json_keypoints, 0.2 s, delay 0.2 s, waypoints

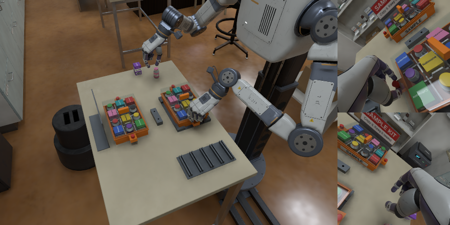R 450 -254 152, 0 0 -100, 100 -4 0, 13, tips 15 27 125, 15 67 125, 7 44 74, -10 41 66, -21 39 60. L 390 58 58, 4 0 -100, -100 4 -4, 11, tips 15 -28 124, 16 -64 125, 6 -45 63, -10 -42 56, -22 -42 51. Base. Camera 769 579 761, -30 -62 -72, -90 43 0
{"right": {"points": [449.7, -254.1, 272.5, 433.2, -253.5, 152.5, 466.4, -254.7, 152.5], "thumb": [15.2, 27.2, 124.5], "index": [15.2, 66.8, 125.2], "middle": [6.6, 44.0, 73.7], "ring": [-9.8, 40.6, 66.5], "little": [-21.0, 38.8, 59.8]}, "left": {"points": [384.8, 57.4, 178.1, 374.4, 58.6, 57.6, 405.3, 57.3, 58.9], "thumb": [15.5, -28.2, 123.9], "index": [16.1, -63.5, 125.3], "middle": [6.5, -44.8, 62.9], "ring": [-9.8, -41.8, 56.0], "little": [-21.8, -41.8, 50.7]}, "base": [0.0, 0.0, 0.000]}

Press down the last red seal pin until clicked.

{"right": {"points": [449.4, -253.9, 272.3, 432.8, -253.1, 152.3, 465.3, -254.3, 152.2], "thumb": [14.9, 27.7, 123.7], "index": [15.0, 66.8, 125.1], "middle": [6.5, 44.3, 73.5], "ring": [-9.8, 40.6, 65.0], "little": [-20.7, 38.7, 59.8]}, "left": {"points": [384.6, 57.0, 179.3, 373.3, 58.2, 58.7, 406.0, 56.8, 60.1], "thumb": [15.6, -27.5, 123.8], "index": [15.2, -65.6, 125.3], "middle": [6.5, -43.3, 68.6], "ring": [-9.7, -40.4, 63.8], "little": [-20.9, -39.6, 56.8]}, "base": [0.0, -0.3, 0.000]}
